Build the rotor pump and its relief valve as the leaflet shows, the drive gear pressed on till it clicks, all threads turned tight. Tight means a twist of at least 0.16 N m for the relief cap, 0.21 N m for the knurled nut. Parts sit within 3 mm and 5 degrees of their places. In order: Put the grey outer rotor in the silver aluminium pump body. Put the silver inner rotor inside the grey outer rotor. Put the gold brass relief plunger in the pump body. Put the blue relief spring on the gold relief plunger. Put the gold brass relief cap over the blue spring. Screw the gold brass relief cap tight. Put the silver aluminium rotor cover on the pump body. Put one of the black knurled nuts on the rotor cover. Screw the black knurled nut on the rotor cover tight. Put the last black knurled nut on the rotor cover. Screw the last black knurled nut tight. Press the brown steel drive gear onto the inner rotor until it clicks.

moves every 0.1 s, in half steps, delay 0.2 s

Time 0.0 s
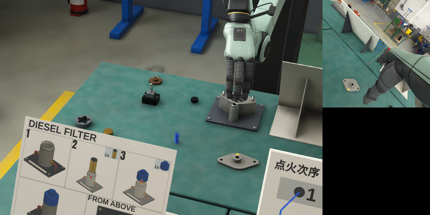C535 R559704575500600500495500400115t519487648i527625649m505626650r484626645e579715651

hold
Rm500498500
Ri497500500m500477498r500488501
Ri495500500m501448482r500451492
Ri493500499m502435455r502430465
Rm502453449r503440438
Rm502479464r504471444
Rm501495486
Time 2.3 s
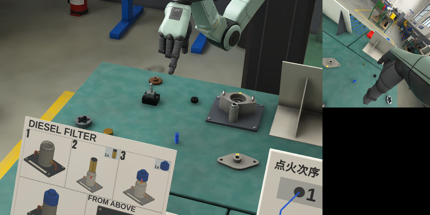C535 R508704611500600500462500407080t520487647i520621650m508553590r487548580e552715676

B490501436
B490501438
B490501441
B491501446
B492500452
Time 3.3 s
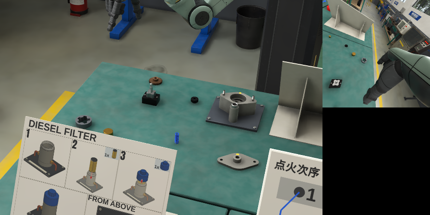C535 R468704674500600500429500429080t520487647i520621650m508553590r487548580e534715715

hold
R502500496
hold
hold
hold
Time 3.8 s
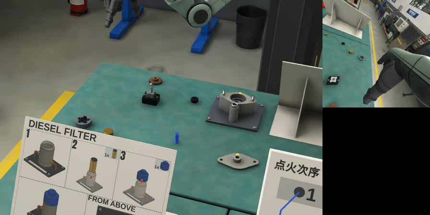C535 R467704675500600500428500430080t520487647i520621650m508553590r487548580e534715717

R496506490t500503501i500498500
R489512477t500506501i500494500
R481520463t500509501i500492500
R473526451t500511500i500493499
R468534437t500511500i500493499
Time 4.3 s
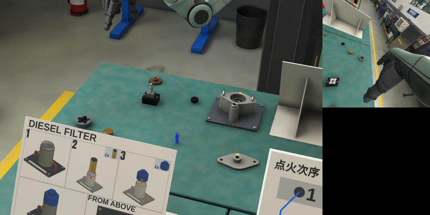C535 R465706671500600500428500430071t520493649i520613651m508553590r487548580e534715715

R461538427t500511500i500492500
R460542420t500510500i500495500
R459542418t500505500i500495500
R457544419t500504500i500496500
R459542418t499500500i500499500
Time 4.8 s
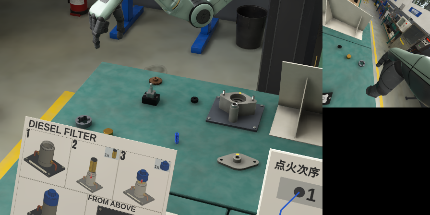C535 R453718649501600501429502430050t520509649i520603650m508553590r487548580e534710706

R460542422t500508500i500492500m500500498r500500498
R463538428t500501500i500499500m500500499r500500499
R468534437t500502500i499498500
R473528445i500503500m500500501r500500501
R480520461i500501500
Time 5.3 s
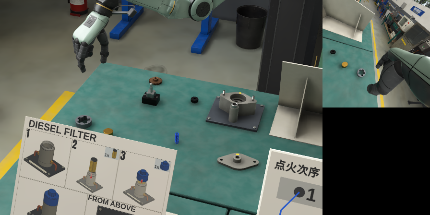C535 R444728631502600501429502430044t520512649i520599650m508553589r487548579e531697697

R487512474i500501500
R493506487
hold
hold
hold
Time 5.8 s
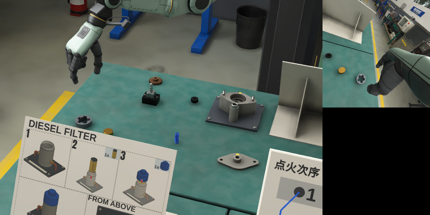C535 R441731624500600500428500430045t519512649i520600650m508553589r487548580e530691694

hold
hold
R501500499 B500500499
R504500499 B501500497
R504500499 B502500496
R507500496 B503500495
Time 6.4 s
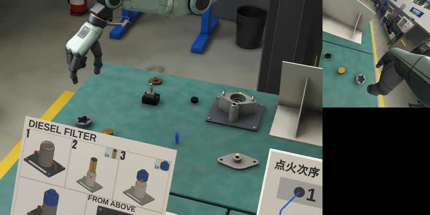C535 R441731625500600500428500431045t519512649i520600650m508553589r487548580e530692694

R511500495500498500500 B503500494
R514500492 B503500492
R519498491500498500500 B504500491
R522498488500496500500 B505500491
R523502484 B506500490
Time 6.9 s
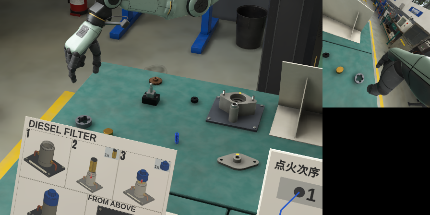C535 R439731627499600500427499431045t519512649i520600650m508553589r487548580e529695695

R526502481501496499500 B506500488
R529500481501496499500 B506500487
R532498481499494499500 B507500486
R537500478499494499500 B508500485
R536500474500494500500 B508500484
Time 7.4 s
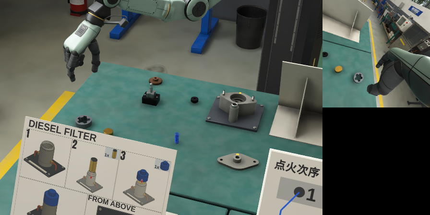C535 R438731628500600500427500431045t519512649i520600650m508553589r487548580e527699695

R539502471500494500500 B508500483
R543500470500494500500 B509500482
R545498469500494500500 B510500482
R546500467501492499500 B510500481
R549502465501492499500 B510500480
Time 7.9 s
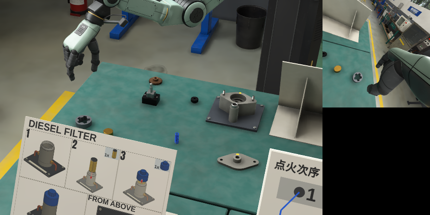C535 R438731629499600500426499432045t519512649i520600650m508553589r487548580e526705694

R552502465499492499500 B510500479
R553500463499492499500 B511500479
R555498462501492499500 B511500478
R556500458501490499500 B512500477
R556500458500490500500 B512500476
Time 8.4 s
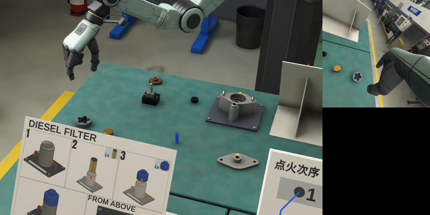C535 R438731629500600500426500432045t519512649i520600650m508553589r487548580e523710694

R558502459500492500500 B512500476
R561500457499492499500 B512500476
R562498455500490497500 B512500476
R562500452501490499500 B512500476
R562500452500490500500 B513500475
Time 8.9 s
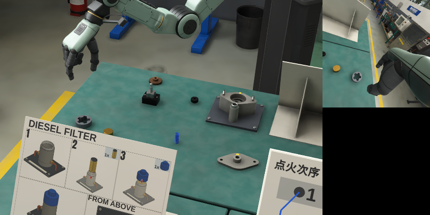C535 R437731629500600500426500433045t519512649i520600650m508553589r487548580e520716693

R564502454500490500500 B513500475
R564502454500490497500 B513500475
R565500452500488497500 B512500475
R564500451500488500500 B512500475
R565500452500490500500 B513500475
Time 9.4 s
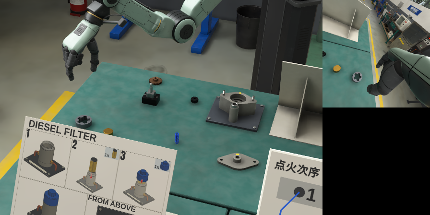C535 R437731629500600500426500432045t519512649i520600650m508553589r487548580e517720693

R565498452499490499500 B513500475
R562500452500490497500 B512500475
R562500452501490499500 B512500476
R564500454500490500500 B512500477
R562500452500490500500 B512500477
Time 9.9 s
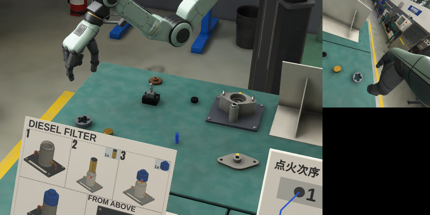C535 R438731628500600500426500432045t519512649i520600650m508553589r487548580e514724692

R561500454499490499500 B512500477
R559500455499490499500 B512500477
R556500458501490499500 B511500478
R556500458501490499500 B510500479
R556498458500492500500 B510500480
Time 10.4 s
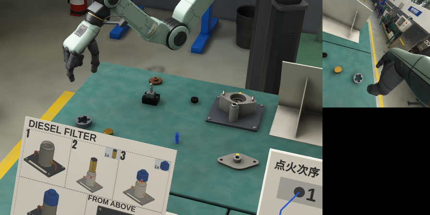C535 R438731627500600500427500432045t519512649i520600650m508553589r487548580e511727692

R555500459499492499500 B510500481
R551500460499492499500 B510500482
R549500462500492500500 B509500482
R546500465500492500500 B509500483
R546500467500492500500 B508500484
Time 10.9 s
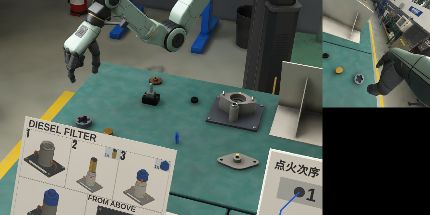C535 R439731625500600500427500431045t519512649i520600650m508553589r487548580e509729692

R543500467500492500500 B508500485
R541500470499494499500 B507500486
R538500470499494499500 B507500487
R535500473501494499500 B506500488
R533498474501494499500 B506500489
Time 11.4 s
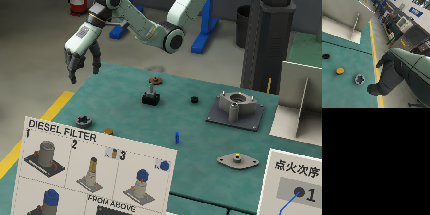C535 R440731624500600500428499431045t519512649i520600650m508553589r487548580e507730692

R529498478500494500500 B505500490
R527500480 B504500492
R525500482500496500500 B504500493
R522500482500496500500 B504500494
R516500485500496500500 B503500495
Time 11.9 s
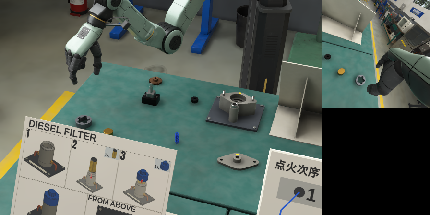C535 R441731623500600500429500430045t519512649i520600650m508553589r487548580e506731691

R512500489 B502500497
R512500492499498499500 B501500498
R510500493
R507500493500498500500
R504500496
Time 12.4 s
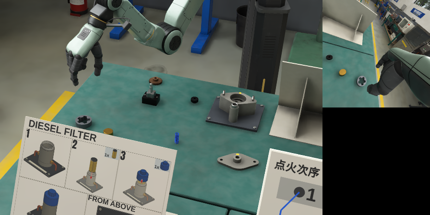C535 R442731621500600500429500429045t519512649i520600650m508553589r487548580e506731691

R503500497
hold
hold
hold
R500500500
R500502500e503496503
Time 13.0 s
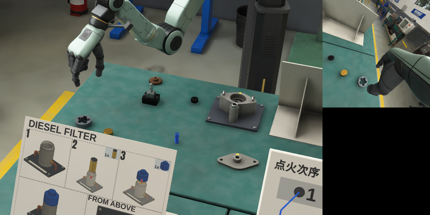C535 R443731621500600500430500429045t519512649i520600650m508553589r487548580e507731690

Re505492506
Re508488509
Re510486510
Re511482512
Re512480513
Re514478515
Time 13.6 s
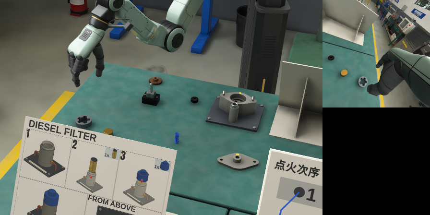C535 R443731620500600500430500429045t519512649i520600650m508553589r487548580e509727692

Re514476515
Re514474515
Re514474515
Re512474513
Re511476512
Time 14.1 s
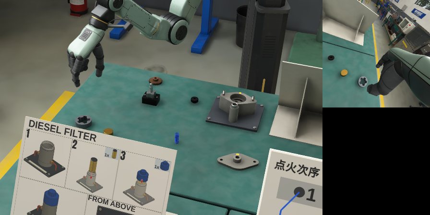C535 R443731620500600500430500429045t519512649i520600650m508553589r487548580e512720696

R500498500e510480510
Re507484507
Re505488506
hold
hold
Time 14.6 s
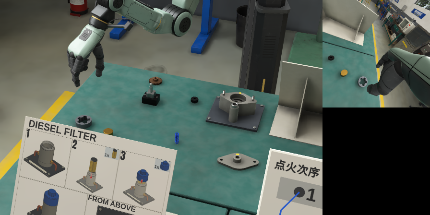C535 R443731620500600500430500429045t519512649i520600650m508553589r487548580e515715698

hold
hold
R496510498
R490526498
R486546497
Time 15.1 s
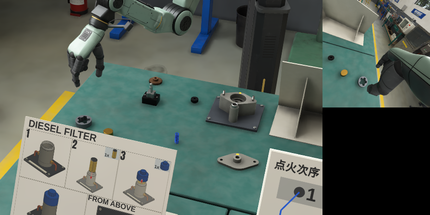C535 R442733620500600500430500429045t519512649i520600650m508553589r487548580e515715698

R482556495499498501500
R482560495
R485560495499498501500
R492568497499498501500
R496576498497498503500
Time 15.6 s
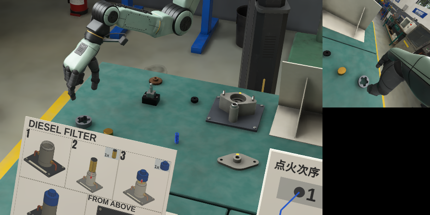C535 R438748619500600500431500428045t519512649i520600650m508553589r487548580e515716700

R499574501
R499564501
R500550500
R501534501
R501516501
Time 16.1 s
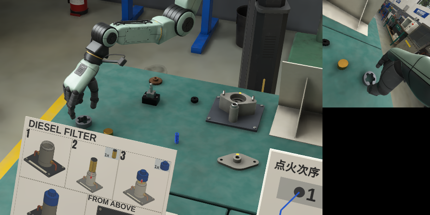C535 R437766619499600499432499427045t519512649i520600650m508553589r487548580e518718703

hold
hold
R500498500500498500500
hold
R500504500
R500510500
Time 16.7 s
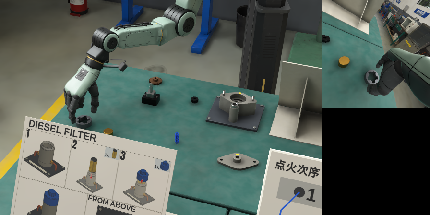C535 R437767619499600499432498427045t519512649i520600650m508553589r487548580e518718703

R500514500
R499514499
R499514499
R500510500
hold
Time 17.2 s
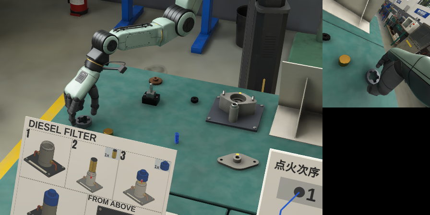C535 R437770619499600499432498426045t519512649i520600650m508553589r487548580e518718703

hold
R500500500t500502500i500499500
Rt500505500i500495500
Rt500505500
Rt500505500i500495500
Rt500504500i500495500
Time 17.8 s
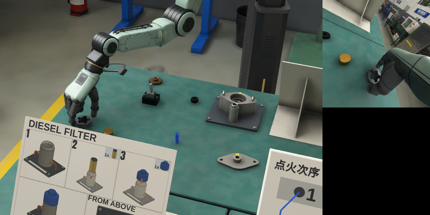C535 R437771619499600499432498426039t519516649i520596650m508553589r487548580e518718703

Rt500504500i500495500
Rt500504500i500495500
Rt500499500i500499500
Rt500503499i500495499m500500499r500500499
Rt501508499i501491499m500500496r500500497
R500498500t501512498i501488498r500500496
R501486501t501511499m500500496
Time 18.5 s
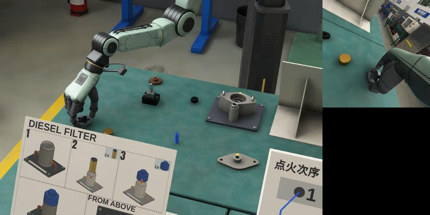C535 R437771619499600499432498426033t519519649i520591650m508553589r487548579e518718703

R504470502t501512499i501488499m500500496r500500496
R517456503500498500500m500500496
R537448507500496500500m500500496r500500497
R563448512500490500500i502488498m500500496r500501497
R584454514500484500500
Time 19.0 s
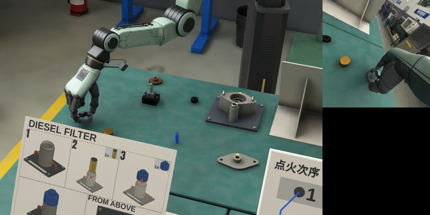C535 R440764619499600498433498426032t520520649i519590650m508553582r487548573e520720705

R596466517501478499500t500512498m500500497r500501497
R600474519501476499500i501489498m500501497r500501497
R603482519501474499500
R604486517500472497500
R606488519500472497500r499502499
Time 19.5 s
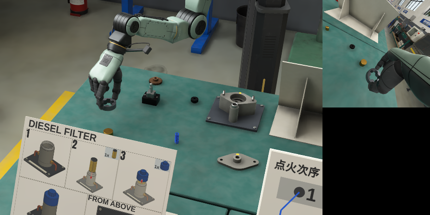C535 R464754624498600498447497415032t519520649i520590650m508553577r487550569e533726714

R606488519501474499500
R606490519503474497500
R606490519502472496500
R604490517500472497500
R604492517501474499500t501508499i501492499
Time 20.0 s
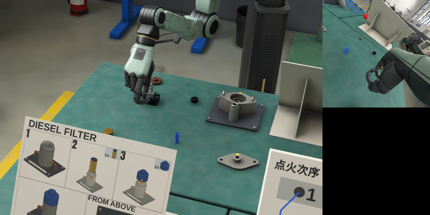C535 R495750629499600498472498404021t519528648i520582649m508554576r486552568e545730724

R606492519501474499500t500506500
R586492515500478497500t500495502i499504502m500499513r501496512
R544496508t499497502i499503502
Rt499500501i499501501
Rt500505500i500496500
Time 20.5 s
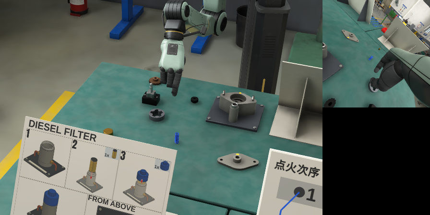C535 R517748633499600498491497400016t520531648i520580650m508552586r487548577e552731732

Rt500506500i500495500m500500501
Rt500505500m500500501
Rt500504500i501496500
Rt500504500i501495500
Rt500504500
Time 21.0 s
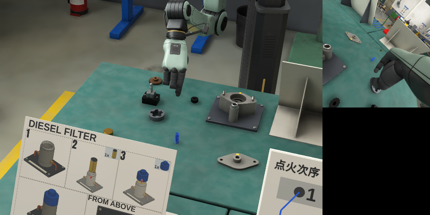C535 R517748633500600498491498400006t519538649i521574650m508553590r487548579e552731732

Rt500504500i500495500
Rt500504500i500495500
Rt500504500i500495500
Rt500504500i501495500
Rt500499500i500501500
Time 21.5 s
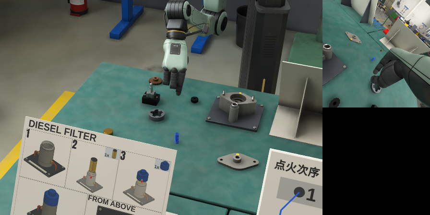C535 R517748633500600498491498400000t520543649i522568650m508553590r487548579e552731732

R497500500t500494500i499508500
R494502500t500490500i499512500
R490504498t499489500i498513500
R487506498500502500500t500488500i499512500
R486506500500504500500t500488500i498511500
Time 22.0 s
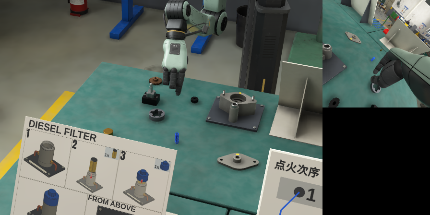C535 R517748633500600498491498400006t520538649i521574650m508553590r487548579e551731731

R483508499500506500500t500488500i499511500
R480508499500508500500t500489500i499511500
R479510498500510500500t500489500i500511500
R475512496500510500500t500490500i500510500
R472512496501512501500t500493500
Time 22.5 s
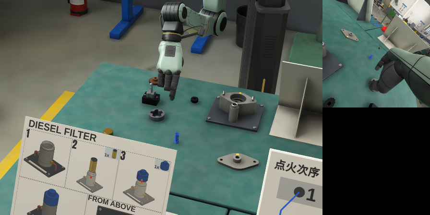C535 R511751632500600498485498401034t519519649i519593650m508553590r487548579e551731731

R470514498500514503500
R472518499499514501500
R475522499500514500500
R476524498500512500500
R482526498500512500500
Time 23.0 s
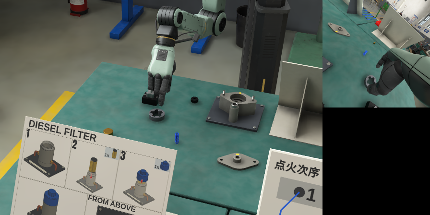C535 R504755632499600498474498404044t519513649i520600650m508553590r487548579e550731730

R486526500500512500500
R492526500499510501500
R494524500499508501500
R497520500500506500500
R497518500500504500500
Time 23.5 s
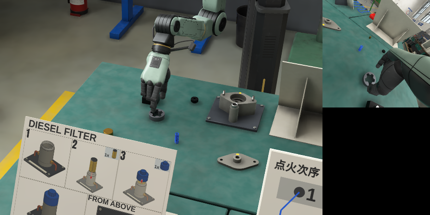C535 R500763631500600498463498407044t519512649i520600650m508553590r487548579e551731731

R499516499
R500512500
R501508501
R501508501
hold
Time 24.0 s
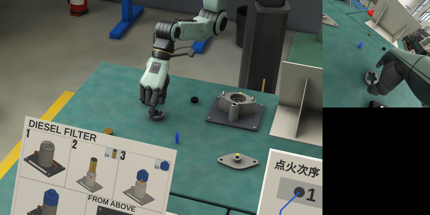C535 R500766631500600498461498408044t519512649i520600650m508553590r487548579e552731732

hold
hold
R500506500
R497512500501500501500
R497516500
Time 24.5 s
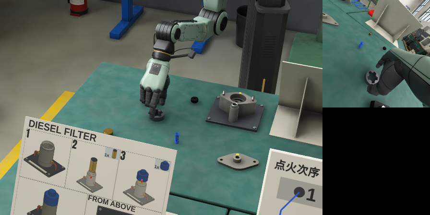C535 R500768631499600498461498408044t519512649i520600650m508553590r487548579e552731733

R499514499
R500512500
R501508501
hold
hold
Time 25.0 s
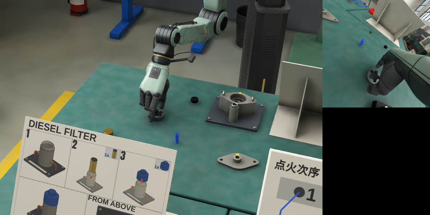C535 R499771631499600499461499408044t519512649i520600650m508553590r487548579e552731733

Rt500504500i500499500
Rt500507500i500496500
hold
Rt500505500i500496500
Rt500504500i500495500
Ri500495500
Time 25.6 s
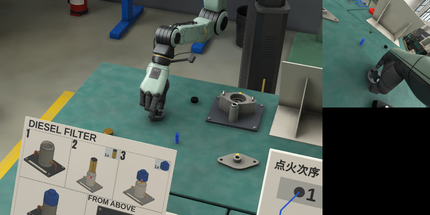C535 R499771631499600499461498408035t519519649i520595650m508553590r487548579e552731733

Rt501498500i500495500
Rt501501500i500498500
Rt501506499i501494499m500500498r500501499
R500500500t500512498i501491498m500499496r500500496
R500498500t500512498i501489498
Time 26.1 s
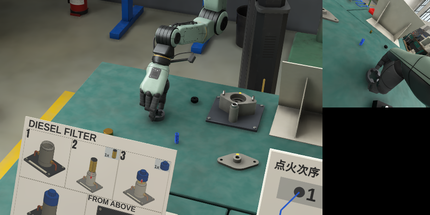C535 R499771631499600499461499408033t520520649i520591650m508553589r487548579e552731733

R500486500t500512498i501488498m500500496r500500496
R503472500m500500496r500500497
R516458502500496500500m500500496r500500497
R531448504500492500500m500500496r500500497
R554446507500484500500
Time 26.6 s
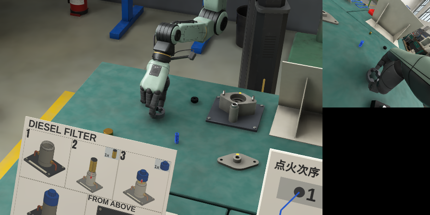C535 R502764631499600499463498407031t519521648i520591650m508552582r487548573e552731733

R573448511500476500500m500500496r500501497
R586456512501472499500
R593464514501472499500
R596472514501472499500m500501498r500501498
R599476514500470497500
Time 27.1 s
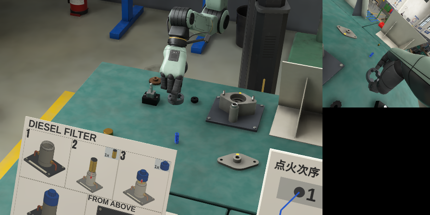C535 R521753634498600498483498402031t519521648i520591650m508552578r487549570e555732737

R600478513500470497500
R600480513501470499500m500501499r499502499
R600486516501470499500
R600490516500470497500
R597496513500472497500
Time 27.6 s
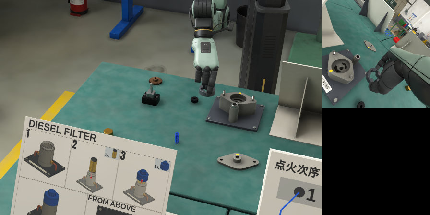C535 R548747638498600498510499401032t519521648i520591650m508554576r486552567e556731743

R592504513502476496500
R573518511502482496500
R551530507500490497500
R527532505
R510526502499498499500
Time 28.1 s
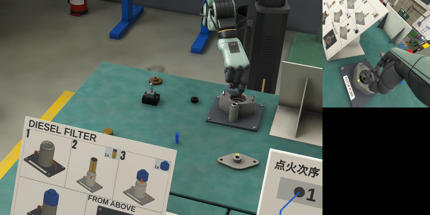C535 R570751641500600499529499404032t519521648i520591650m508554576r486552567e555731747

R501514501
R500504500
hold
hold
hold
R501500501501500501500
